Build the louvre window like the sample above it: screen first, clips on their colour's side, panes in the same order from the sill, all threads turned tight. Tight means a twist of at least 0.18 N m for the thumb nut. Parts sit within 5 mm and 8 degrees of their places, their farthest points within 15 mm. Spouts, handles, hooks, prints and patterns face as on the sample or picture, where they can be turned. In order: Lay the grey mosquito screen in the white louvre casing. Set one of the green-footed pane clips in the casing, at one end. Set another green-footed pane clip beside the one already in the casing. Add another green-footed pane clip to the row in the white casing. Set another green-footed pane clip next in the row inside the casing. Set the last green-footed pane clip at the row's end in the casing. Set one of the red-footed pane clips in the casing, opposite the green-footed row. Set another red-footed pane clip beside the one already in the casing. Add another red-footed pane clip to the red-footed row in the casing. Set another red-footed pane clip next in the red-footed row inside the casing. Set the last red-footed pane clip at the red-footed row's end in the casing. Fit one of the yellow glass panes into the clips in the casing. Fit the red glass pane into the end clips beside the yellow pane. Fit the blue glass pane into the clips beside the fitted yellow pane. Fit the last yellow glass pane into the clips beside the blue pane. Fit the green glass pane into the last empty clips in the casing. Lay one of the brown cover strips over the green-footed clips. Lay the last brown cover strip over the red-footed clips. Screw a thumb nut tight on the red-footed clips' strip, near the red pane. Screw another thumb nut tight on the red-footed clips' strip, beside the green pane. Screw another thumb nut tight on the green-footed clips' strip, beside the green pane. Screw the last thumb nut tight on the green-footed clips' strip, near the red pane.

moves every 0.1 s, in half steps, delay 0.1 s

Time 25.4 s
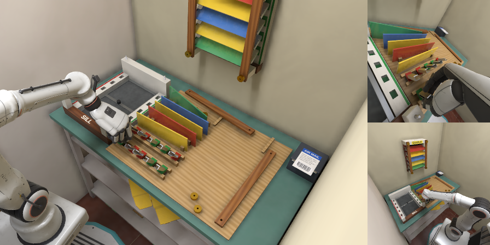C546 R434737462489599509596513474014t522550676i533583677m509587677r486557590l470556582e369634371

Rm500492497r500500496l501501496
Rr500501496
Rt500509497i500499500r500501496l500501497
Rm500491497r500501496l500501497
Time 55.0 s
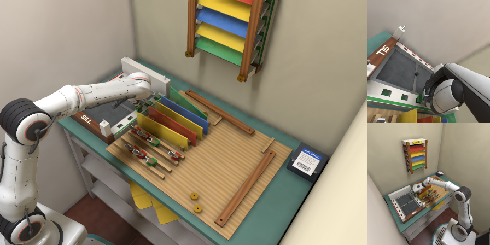C546 R449729506513596526449484585008t521552676i534586679m508577675r486561579l469559572e399642389

hold
R501504498500504500500
R500510500497508500500
R500510503
R500506503
R502504504t505512496i498486495
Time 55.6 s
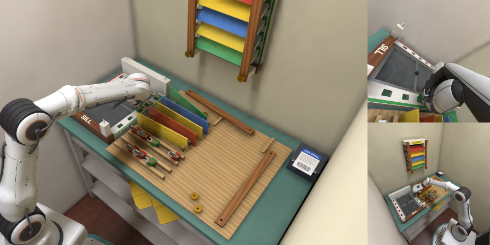C546 R449731507513596524452485587008t521552676i534586679m508577675r486561579l469559572e399642389

R500502503
R498506499
R499512494
R498518496
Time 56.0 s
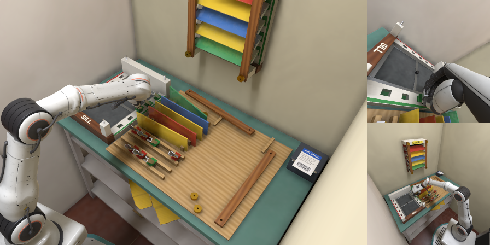C546 R449733508513596524452485587009t521552676i534586679m508577675r486561579l469559572e399643390

R500520497
R500514497
hold
hold
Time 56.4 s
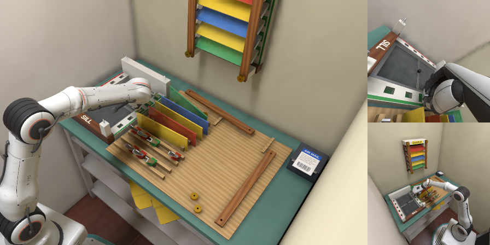C546 R449736507513596524452485587008t521552676i534586679m508577675r486561579l469559572e400643391

hold
Rt502506498i499494498
Rt500499500i500499500
Ri500501500m500501500
Rt500498500i500501500m500502500
Rt500498500i500502500m500503500
Rt500497500i500502500m500504500
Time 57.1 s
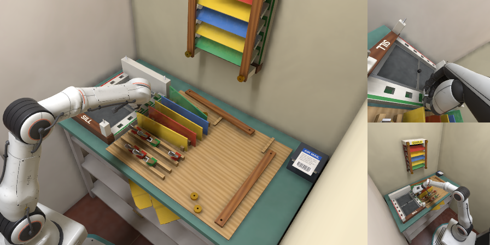C546 R449737507513596524452485587012t521550676i535588679m508577675r486561579l469559572e400643391

Rt500494500i499505499m500509501r500498505l501498505
Ri499503499m500509502l500498504
Ri499500499m500507502r500498510l501498508
Rr500499507
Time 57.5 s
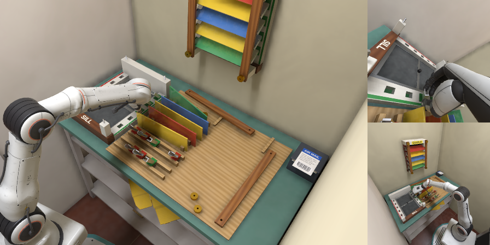C546 R449737507513596524452485587025t521544676i534592678m508587677r486559584l469557576e400643391

Rm501502500r500500505l501500503
Rm501501500r500500503l500500502
R498498499t500499500r500500503l500500502
Rl500500502
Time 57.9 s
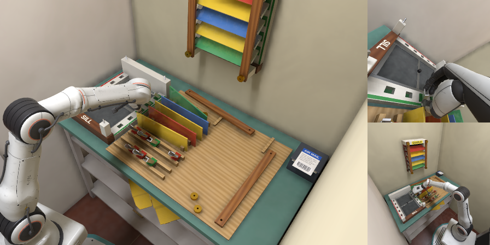C546 R449737507513596524452485587025t521544676i534590678m509590677r486558591l469556581e400643391

Rt501499501r500499502l501500502
R500486497t501499501
R500466497
R504450488l501499501
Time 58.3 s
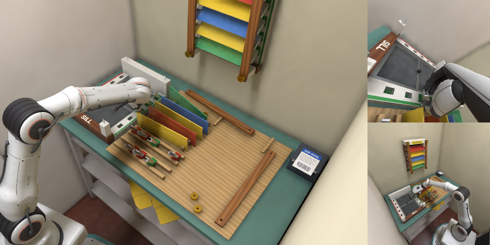C546 R449733507513596524452485587027t521542677i534590678m509590677r486557594l470556584e399642390

R512450466501500498500
R524454442m500501500
R533464418501500496500
R540474403501500496500
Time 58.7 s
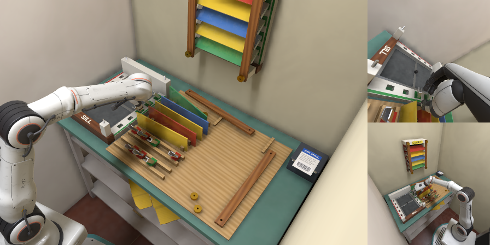C546 R454724496516595525452485586027t522542677i534590678m509590677r486557594l470555584e395639382

R539482398501500496500
R542488395499498494500
R541492399498498496500
R540498403497500497500
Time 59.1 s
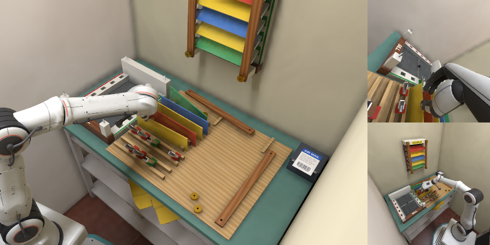C546 R464720474519594528451485586027t522542677i534590678m509591677r486557594l470555584e391636372

R534502414497500497500
R526512433497500497500
R517522457
R509530476
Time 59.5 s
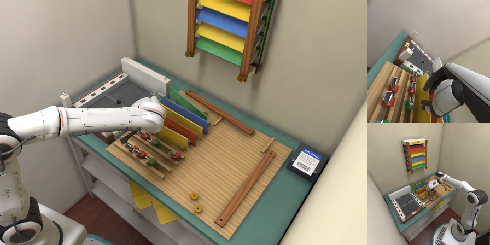C546 R470723459521594528451486586027t522542677i534590678m509591677r486557594l470555584e390636369

R505526491
R500516497
R498506499
hold
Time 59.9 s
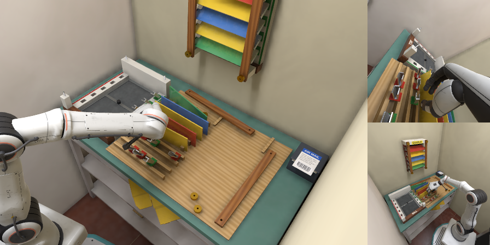C546 R470727458521594527451487586027t522542677i534590678m509591677r486557594l470555584e392636369

hold
R498514499500502500500
R497528497501504498500
R497536497
R498534499500502500500
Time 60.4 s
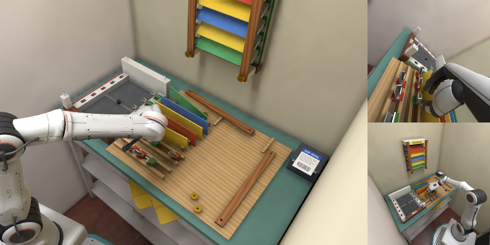C546 R470731458522594526452487587027t522542677i534590678m509591677r486557594l470555584e392636370

R501528498
R498520499
hold
hold
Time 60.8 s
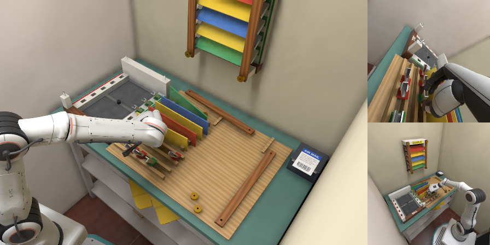C546 R470737458522594526453487587027t522542677i534590678m509591677r486557594l470555584e394637371

hold
Rt500507499i500495500m500495500
Ri500490500m500490500
Ri500490500m500490500
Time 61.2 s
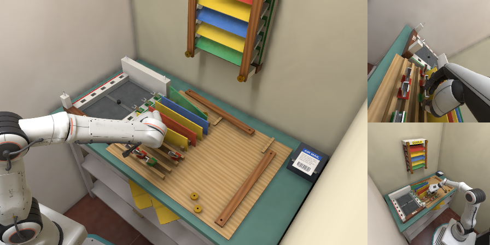C546 R470737458522594526453487587018t522547676i534586678m509586678r486557594l470555584e394637371

Rt500499500i500501500m499495500
Rt500503499i499499499m499501500
Rt501509498i499496499m499500499r500501497l500501498
Rt501514496i499492498m500497498r500500496l501500496
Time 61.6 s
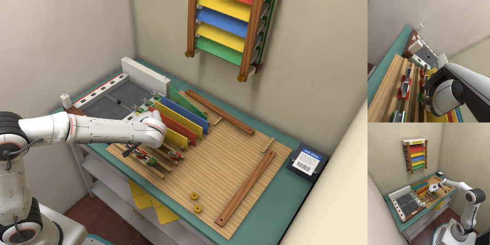C546 R470737458522594526453487587015t521547676i534585678m509582678r486557594l470555584e394637371

Rt502514496i499491497m500495497r500500496l501501496
Ri498490496m500495498r500500496l501501496
Ri498489497r500500496l501501496
Rm500499500r500501496
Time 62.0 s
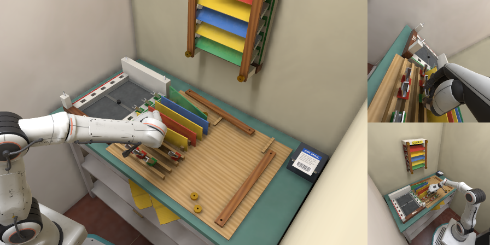C546 R470737458522594526453487587009t521551675i534585678m508576675r486557588l470557578e394637371

Rr500501496l500501497
Rr500501496l500501497
R500490500
R500472500i497488496r499501497l500501497
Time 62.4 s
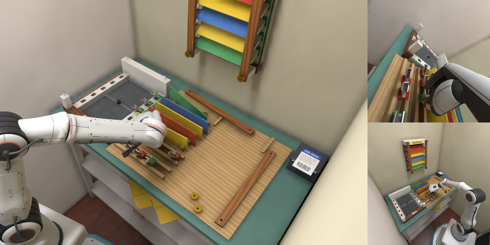C546 R470737458522594526453487587009t521551676i535585679m508576675r486558583l470558575e394637371

R498452499
R495438496t504511497r499502498
R488432498
R475436503502498501500
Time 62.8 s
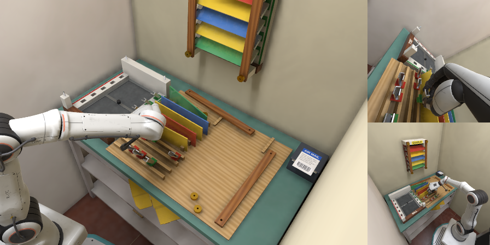C546 R469724458522594526453487587009t520551676i534585679m508576675r486559581l469559573e389635368

R453444516r500502499l500501499
R434456534503498500500
R423468551503498500500
R424480559503496503500
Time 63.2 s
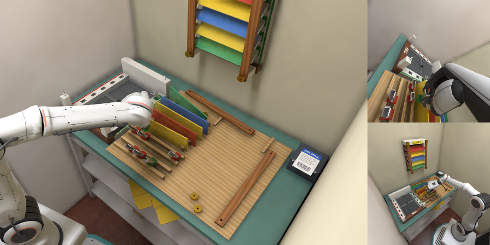C546 R458715463522594528451485586009t520551676i534585679m508576675r486561580l469560572e382634365

R429490569
R434496575504498501500
R444502576504498501500
R456510573504496501500
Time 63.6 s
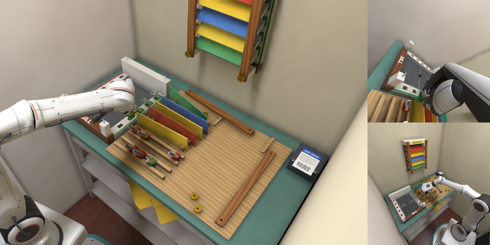C546 R441713481520593529450484585009t520551676i534585679m508576675r486561580l469560572e379634365

R474526567
R492542555504498501500
R501554537
R505556517504498501500
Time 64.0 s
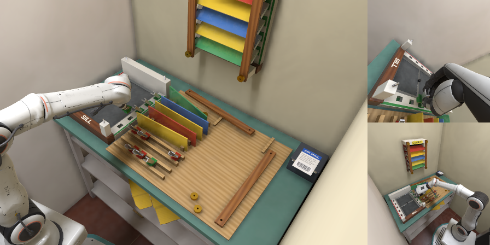C546 R438720492519593530449483584009t520551676i534585679m508576675r486561580l469560572e383635370

R503550503
R503532497
R501516498
R501506498
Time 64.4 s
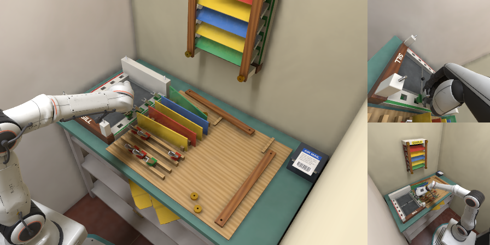C546 R438729494519593532448482584009t520551676i534585679m508576675r486561580l469560572e386636374

hold
R500498497
hold
Rt505511497i498487495
hold
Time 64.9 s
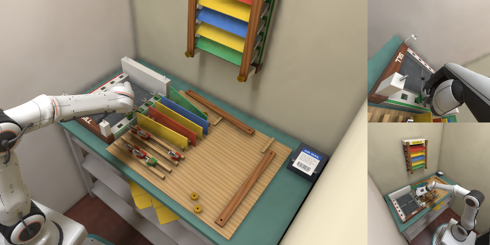C546 R438729494519593532448482584009t520551676i534585679m508576675r486561580l469560572e386636374

hold
R501506498502506504500
R503512500501508508500
R503512503499506507500
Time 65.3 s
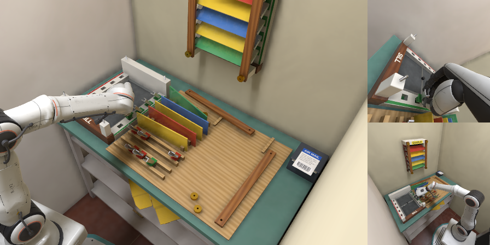C546 R438730494517593532451480585009t521550676i535584678m508576675r486561580l469560572e386636374

R503506505
R502504504
R500504503
R500508500
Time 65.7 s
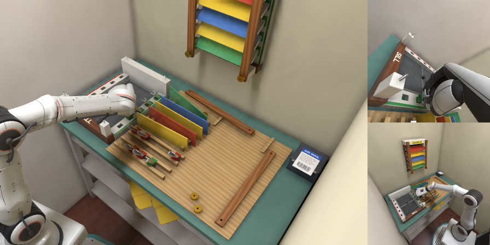C546 R439732495516594531453479586009t521550676i535584678m508576675r486561580l469560572e388636376

R498514496
R498524496
R500528497
R500512497
